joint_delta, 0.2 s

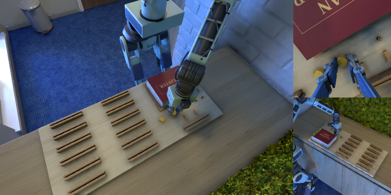R joints -16 58 -53 94 54 57 139, 535 -176 43, 1 0 -100, 26 96 0, 23. Torso joints 389. Base. Camera 716 -445 687, -41 26 -87, 49 87 3

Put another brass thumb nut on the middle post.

R494485492503487509494477
